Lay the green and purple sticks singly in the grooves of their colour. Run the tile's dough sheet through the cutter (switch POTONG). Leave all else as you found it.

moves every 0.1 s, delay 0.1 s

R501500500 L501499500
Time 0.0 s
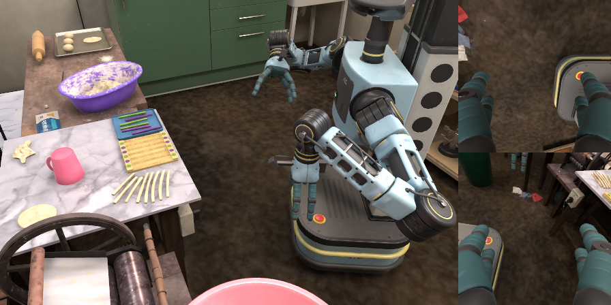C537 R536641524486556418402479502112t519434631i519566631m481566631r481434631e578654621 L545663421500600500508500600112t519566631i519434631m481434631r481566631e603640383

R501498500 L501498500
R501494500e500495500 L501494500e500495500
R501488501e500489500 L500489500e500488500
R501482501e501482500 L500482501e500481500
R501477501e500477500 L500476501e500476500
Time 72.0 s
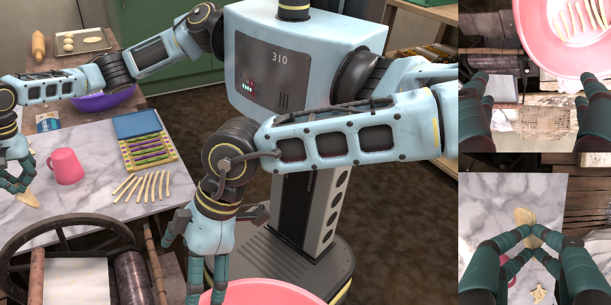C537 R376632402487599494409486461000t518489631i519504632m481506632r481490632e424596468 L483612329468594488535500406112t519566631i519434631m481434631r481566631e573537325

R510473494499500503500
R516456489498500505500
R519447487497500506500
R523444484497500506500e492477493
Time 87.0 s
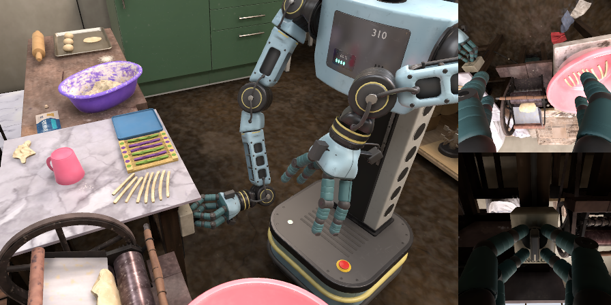C537 R473694434408500460540500408013t518486631i519515631m481515631r481486631e518627492 L534612366467594491527500404112t519566631i519434631m481434631r481566631e623537355

Rm500495500r500505500
Rt500504499i500495499m500497499r500504499
Rt500509497i500488496m500490495r500511495
Rt500512495i500482493m500484492r500517491
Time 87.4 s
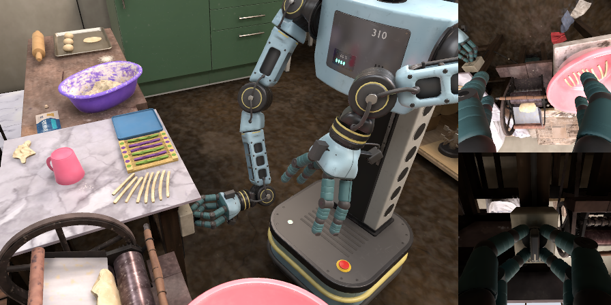C537 R473694434408500460540500408011t518487631i519513631m481512632r481488632e518627492 L534612366467594491527500404112t519566631i519434631m481434631r481566631e623537355

Rt500508496i500486494m500487493r500514493
Rt500508497m500487494
hold
Rm500488495
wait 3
R500499501498501500500
R500499501492501497500
R500499501483500493500
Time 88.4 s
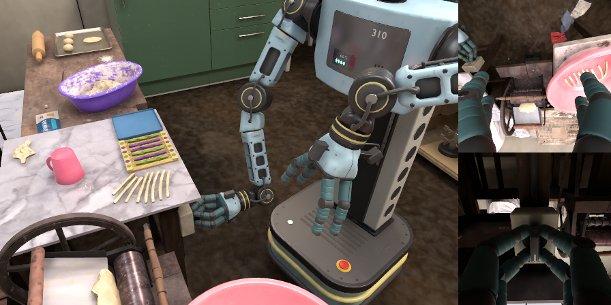C537 R473694434408500461539499408007t519489630i519512631m481511631r481489631e518627492 L534612366467594491527500404112t519566631i519434631m481434631r481566631e623537355

R500499501470500487500i500485494m500486494
R500499500459500483500r500514494
R500499500451500479500t500509496i500485493r500514493
R500499500446500477500i500484493m500485493r500515493e503501501
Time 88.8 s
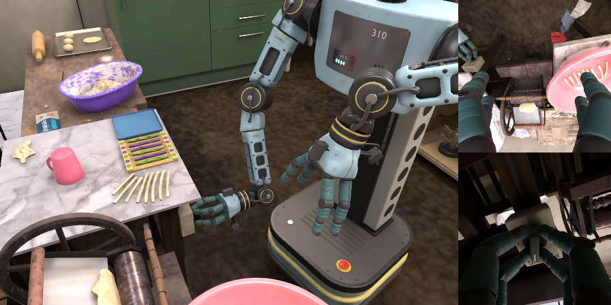C537 R473694434408500461536462415007t519488630i519511631m481511631r481489631e518627493 L534612366467594491527500404112t519566631i519434631m481434631r481566631e623537354

R500499501443500476500t500511495i500482491m500484492r500517491
R500499501443500476500t500512495i500481491m500483492r500519491
R500499500447500477500
R500499500454500480500
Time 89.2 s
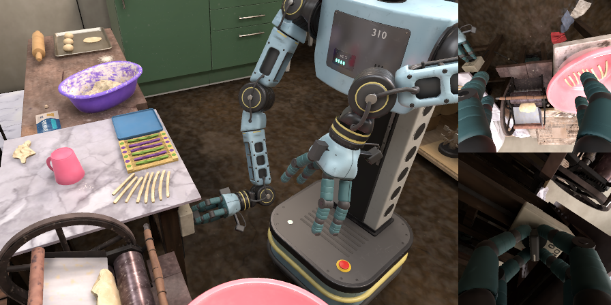C537 R473694434408500461518411458007t519488630i519511630m481511631r481489631e519628494 L534612366467594491527500404112t519566631i519434631m481434631r481566631e623537354

R500499500464500484500
R500499500473500489500
R500499500484500494500
hold
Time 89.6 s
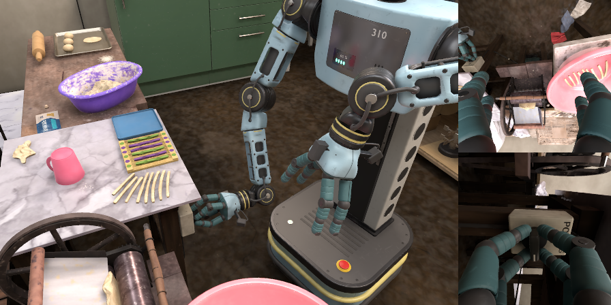C537 R473694434408500460501400498007t519488630i519511630m481511630r481489631e520629495 L534612367467594491527500404112t519566631i519434631m481434631r481566631e623537355

R500499500498501499500
hold
hold
hold
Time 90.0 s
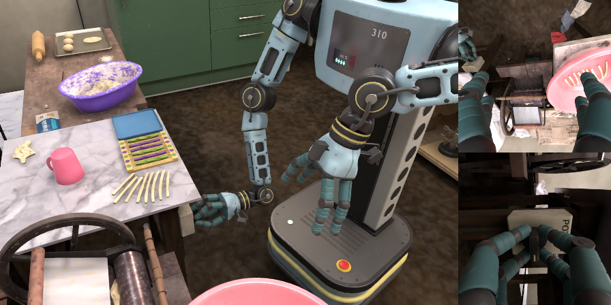C537 R473694434408500461499400502007t519488630i519511630m481511631r481489631e521629495 L534612366467594491527500404112t519566631i519434631m481434631r481566631e623537355

hold
hold
hold
hold
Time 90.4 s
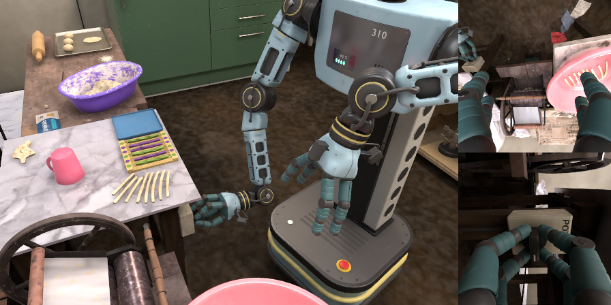C537 R473694434408500461499400502007t519488630i519511630m481511631r481489631e521629495 L534612366467594491527500404112t519566631i519434631m481434631r481566631e623537354

hold
hold
hold
hold
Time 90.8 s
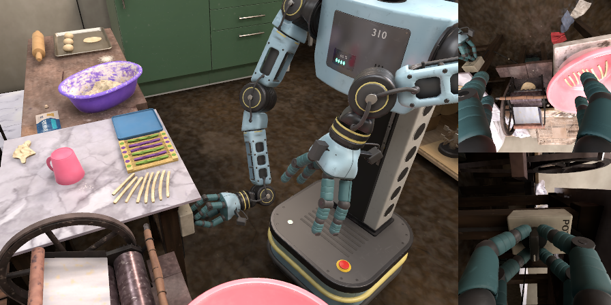C537 R473694434408500461499400502007t519488630i519511630m481511631r481489631e521629495 L534612367467594491527500404112t519566631i519434631m481434631r481566631e623537354

hold
hold
hold
hold
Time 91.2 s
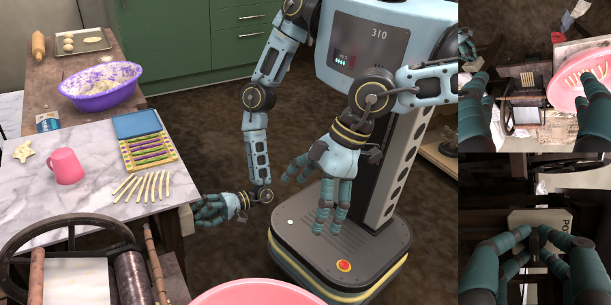C537 R473694434408500461499400502007t519488630i519511630m481511631r481489631e521629495 L534612367467594491527500404112t519566631i519434631m481434631r481566631e623537354

hold
hold
hold
hold
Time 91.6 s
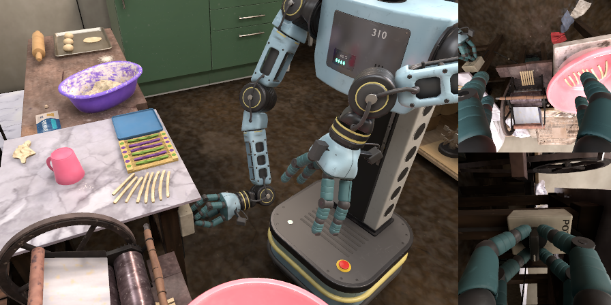C537 R473694434408500461499400502007t519488630i519511630m481511631r481489631e521629495 L534612366467594491527500404112t519566631i519434631m481434631r481566631e623537354

hold
hold
hold
hold
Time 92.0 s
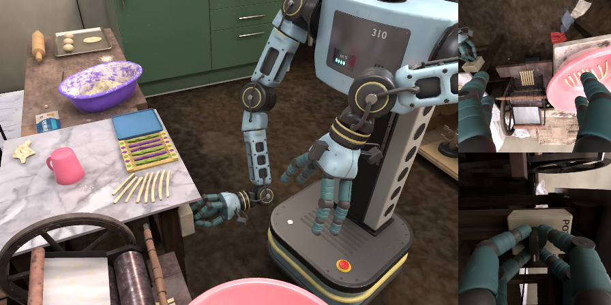C537 R473694434408500461499400502007t519488630i519511630m481511631r481489631e521629495 L534612367467594491527500404112t519566631i519434631m481434631r481566631e623537354

hold
hold
hold
hold
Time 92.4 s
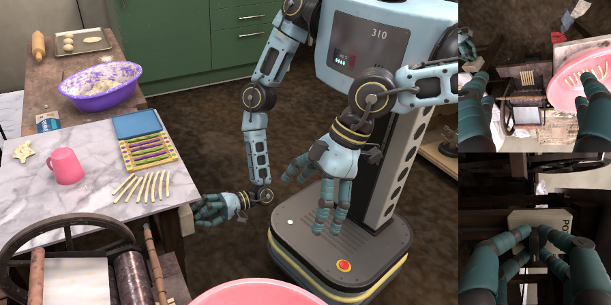C537 R473694434408500461499400502007t519488630i519511630m481511631r481489631e521629495 L534612367467594491527500404112t519566631i519434631m481434631r481566631e623537354

hold
hold
hold
hold
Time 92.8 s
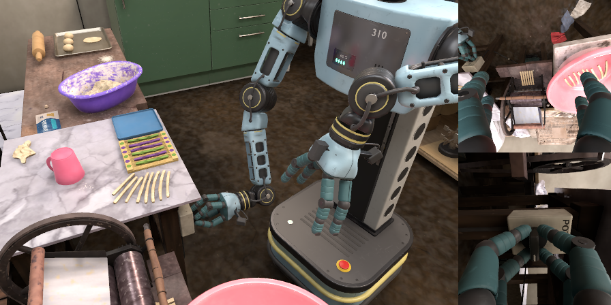C537 R473694434408500461499400502007t519488630i519511630m481511631r481489631e521629495 L534612367467594491527500404112t519566631i519434631m481434631r481566631e623537354

hold
hold
hold
hold
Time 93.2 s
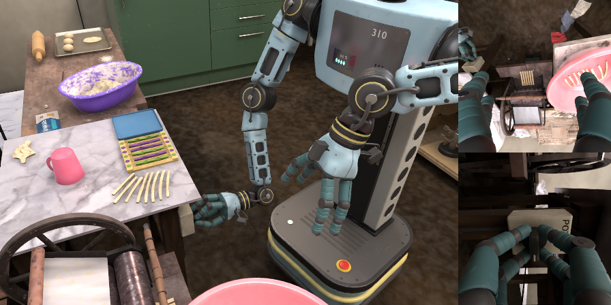C537 R473694434408500461499400502007t519488630i519511630m481511631r481489631e521629495 L534612366467594491527500404112t519566631i519434631m481434631r481566631e623537354

hold
hold
R500499500508500504500
R500499500517500508500
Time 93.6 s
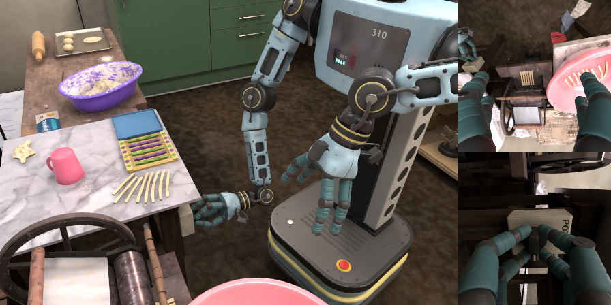C537 R473694434408500461499400501007t519488630i519511630m481511631r481489631e521629495 L534612366467594491527500404112t519566631i519434631m481434631r481566631e623537354

R500499500530500513500i500481490m500484493r500518491
R500499500541500518500e496497495
R500499500550501522500
R500499500555501524500
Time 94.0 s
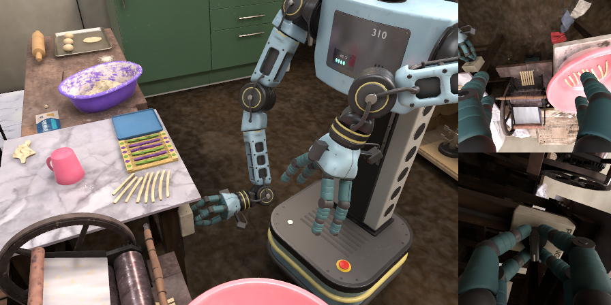C537 R473694434408500460514406468006t519489630i519511630m481511631r481489631e520629494 L534612367467594491527500404112t519566631i519434631m481434631r481566631e623537354

R500499500557501525500
R500499500558500525500
R500499500554500523500
R500499501548500521500
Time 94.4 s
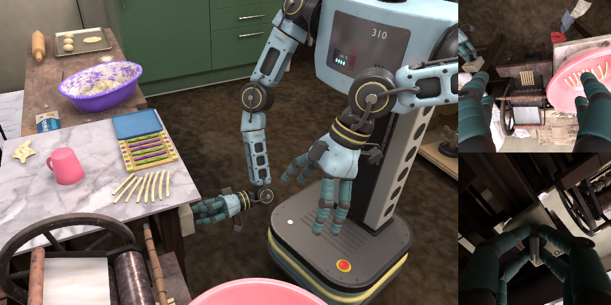C537 R473694434408500460535453419006t519489630i519511630m481511631r481489631e519628493 L534612366467594491527500404112t519566631i519434631m481434631r481566631e623537355

R500499501538500517500e499497494
R500499501529500513500
R500499501518501508500
hold
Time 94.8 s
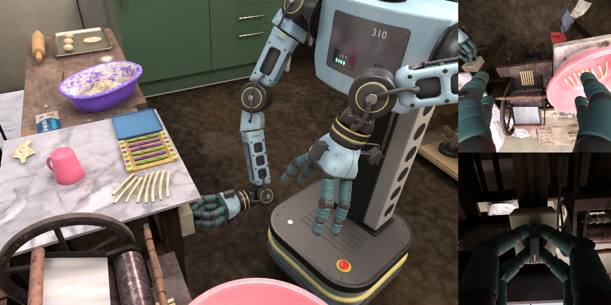C537 R473694434408501460540499408006t519489630i519511630m481511631r481489631e518627492 L534612366467594491527500404112t519566631i519434631m481434631r481566631e623537354

hold
Ri501479489r501518491
hold
hold
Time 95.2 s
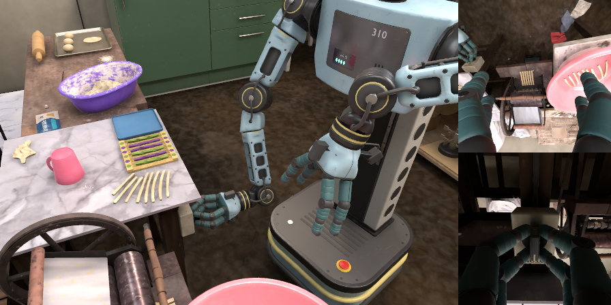C537 R473694434408501461539503408006t519489630i519512631m481511631r481489631e518627491 L534612366467594491527500404112t519566631i519434631m481434631r481566631e623537354

hold
hold
hold
hold
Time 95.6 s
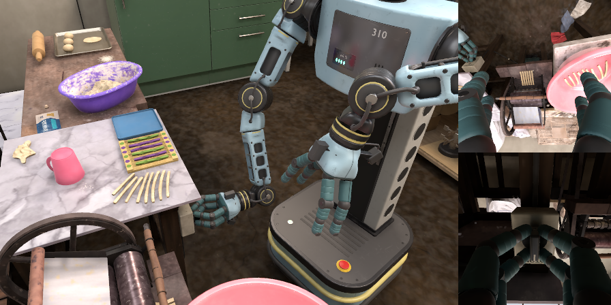C537 R473694434408501461539503408006t519489630i519512631m481511631r481489631e518627491 L534612366467594491527500404112t519566631i519434631m481434631r481566631e623537354

hold
hold
hold
hold
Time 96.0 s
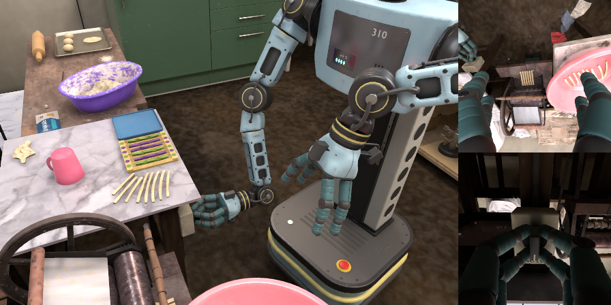C537 R473694434408501461539503408006t519489630i519512631m481511631r481489631e518627491 L534612366467594491527500404112t519566631i519434631m481434631r481566631e623537354

hold
Rt499507497i501485493m501489495r501513494
Rt500502499i500495498m500497499r500504499
Rt500499500i500501500m500501500r500499500
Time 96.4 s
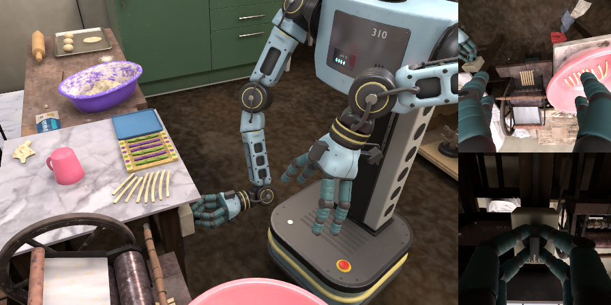C537 R473694434408501461539503408007t519489630i519512631m481511631r481489631e518627491 L534612366467594491527500404112t519566631i519434631m481434631r481566631e623537354

Rt500496500i500503500m500503500r500497500
Rt500494500i500505500m500506500r500494500
Rt500481500i500519499m500520499r500480499
Rt500482501i500523500m500521500r500481500
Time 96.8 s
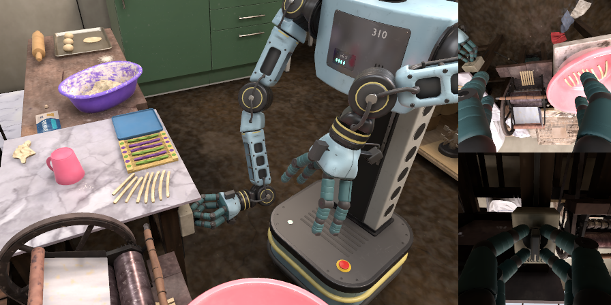C537 R473694434408500461539503408015t519485630i519516631m481515631r481485631e518627491 L534612366467594491527500404112t519566631i519434631m481434631r481566631e623537354

Ri500517500m500515500r500486500
Ri500506500m500506500
hold
hold
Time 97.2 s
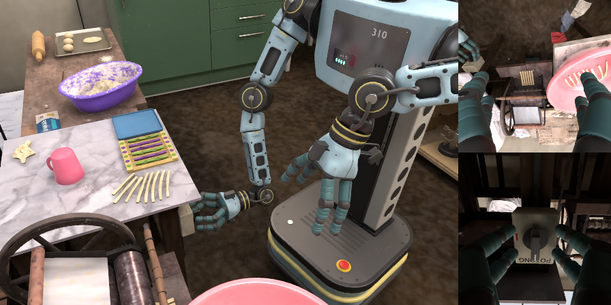C537 R473694434408500461539503408049t519468631i519534631m481532631r481469631e519627491 L534612366467594491527500404112t519566631i519434631m481434631r481566631e623537354

hold
R503499501
R510499505
R520499509499500500500
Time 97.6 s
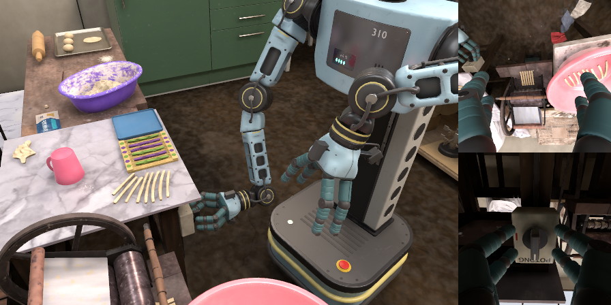C537 R473694434408500461539503408049t519468631i519533631m481532631r481468631e518627491 L534612366467594491527500404112t519566631i519434631m481434631r481566631e623537354

R532500514
R540500518498500500500
R543500520498500500500
R541499519498500500500
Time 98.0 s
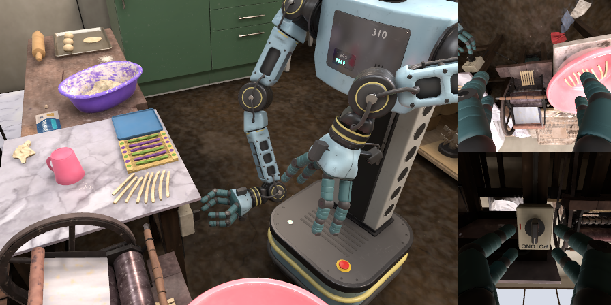C537 R484694438408500461539502408049t519468631i519533631m481532631r481468631e519628494 L534612366467594491527500404112t519566631i519434631m481434631r481566631e623537354

R534499515498500499500
R525499511
R515500507
hold
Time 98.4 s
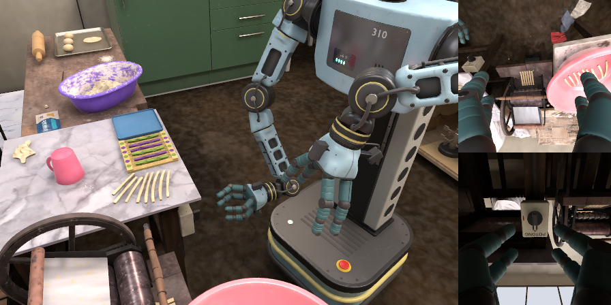C537 R495694443408501461539500408049t519468631i519533631m481532631r481468631e521629498 L534612366467594491527500404112t519566631i519434631m481434631r481566631e623537354

hold
hold
hold
hold
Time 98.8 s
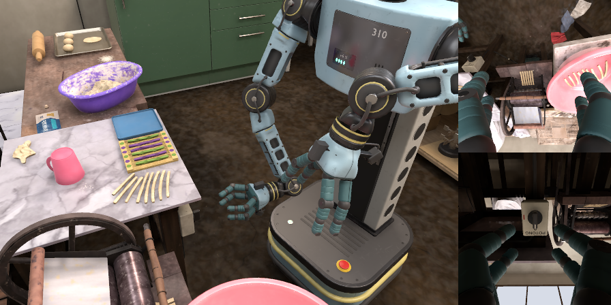C537 R496694444408501461539500408049t519468631i519533631m481532631r481468631e522630498 L534612366467594491527500404112t519566631i519434631m481434631r481566631e623537354

hold
R500500500
hold
hold
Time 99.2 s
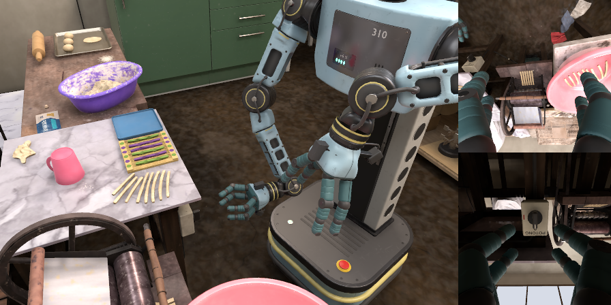C537 R496694444408500461539500408049t519468631i519533631m481532631r481468631e522630498 L534612366467594491527500404112t519566631i519434631m481434631r481566631e623537354

R500499500
done
